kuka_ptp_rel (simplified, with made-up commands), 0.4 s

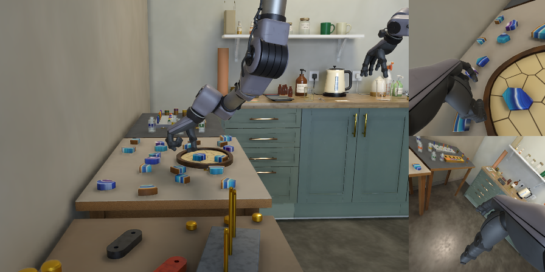R joints -32 43 136 16 -63 34, 344 -357 303, 0 0 -100, 100 0 0, 96, tips 15 -12 123, 26 105 124, 5 106 125, -16 106 122, -40 102 103. L joints -12 10 76 -30 -45 74, 352 419 45, 0 -1 -100, -61 -79 0, 27, tips 15 -18 109, 23 -75 110, 5 -44 73, -11 -40 65, -27 -38 59. Torso joints 742. Base. Camera -933 742 375, 93 -30 -20, -30 -95 0

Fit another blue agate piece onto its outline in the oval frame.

R: PTP_REL {A1 0.04, A2 -0.12, A3 0.01, A4 0.00, A5 -0.06, A6 -0.10}
L: PTP_REL {A1 1.94, A2 6.25, A3 -4.80, A4 4.38, A5 -7.30, A6 15.08}
